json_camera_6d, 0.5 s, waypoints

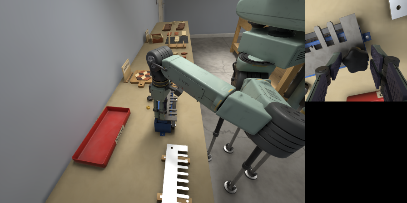R 43 42 616, 8 76 65, -45 61 -66, 47. Base. Camera 565, -8 -76 -65
{"arm": {"position": [0.043, 0.042, 0.616], "rotation": [0.892, 0.237, -0.386, -0.446, 0.609, -0.656], "gripper": 0.047}, "base": [0.000, 0.000, 0.000]}

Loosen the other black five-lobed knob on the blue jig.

{"arm": {"position": [0.043, 0.042, 0.616], "rotation": [0.866, 0.268, -0.421, -0.493, 0.595, -0.635], "gripper": 0.007}, "base": [0.000, 0.000, 0.000]}
